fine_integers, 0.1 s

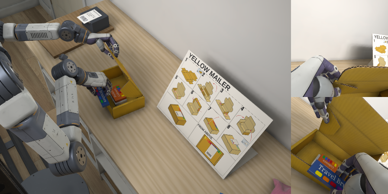R 410 -32 968, 7 -2 -100, 98 -16 8, 26, tips 16 24 125, 21 65 126, 4 65 125, -13 64 122, -28 60 109. L 548 60 1029, 13 -76 -63, -98 -1 -19, 0, tips 1 -40 122, 21 -49 123, 5 -54 125, -14 -60 122, -27 -50 109. Base. Camera 72 -798 1907, 38 51 -77, 80 -60 0
41024,-3154,96821,23486,19904,700,2635,1559,2359,12461,2125,6514,12557,422,6474,12498,-1267,6396,12175,-2757,6050,10923,54793,6035,102893,16841,-18167,9844,0,133,-3956,12222,2138,-4899,12304,479,-5374,12533,-1356,-5953,12240,-2738,-5039,10950,0,0,0

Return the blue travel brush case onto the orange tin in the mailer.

43804,-614,96521,23486,19904,700,1155,1495,4369,11957,2077,5533,12286,449,5878,12296,-1242,6085,12088,-2761,6101,10925,54795,6028,102883,16842,-18195,9855,0,1599,-6450,11233,2053,-4185,11973,473,-4374,11993,-1324,-5535,12053,-2727,-5083,10950,1,13,-2
